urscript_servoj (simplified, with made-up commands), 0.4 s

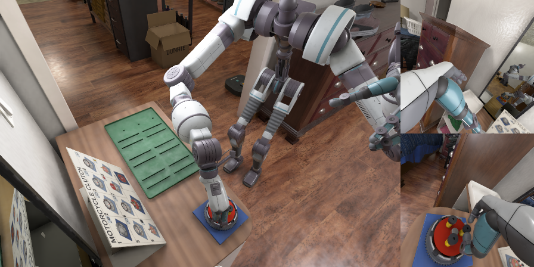R joints 87 11 -72 76 55 -56 7, 795 209 87, 1 2 -100, 59 81 3, 17, tips 24 32 133, 26 84 135, 9 55 91. L joints 47 56 24 138 52 -91 94, 598 408 557, 67 -50 -54, -64 -76 -9, 119, tips 21 13 152, 30 -130 154, 6 -130 154. Torso joints 449. Base. Camera 1135 363 899, -54 -41 -73, -64 76 5
right: servoj([1.5253, 0.1895, -1.2492, 1.3347, 0.9647, -0.9771, 0.1296])
right: rq_move(218)
right: set_thumb([0.024, 0.032, 0.133])
right: set_index([0.026, 0.084, 0.135])
right: set_middle([0.009, 0.055, 0.091])
left: servoj([0.8201, 0.9819, 0.4218, 2.4062, 0.9046, -1.5887, 1.6335])
left: rq_move(0)
left: set_thumb([0.021, 0.013, 0.152])
left: set_index([0.030, -0.130, 0.154])
left: set_middle([0.006, -0.130, 0.154])
set_torso([0.449])
set_base([0.000, 0.000, 0.0000])

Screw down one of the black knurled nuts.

right: servoj([1.5493, 0.2013, -1.2307, 1.3943, 0.9664, -1.0319, 0.1655])
right: rq_move(220)
right: set_middle([0.009, 0.054, 0.092])
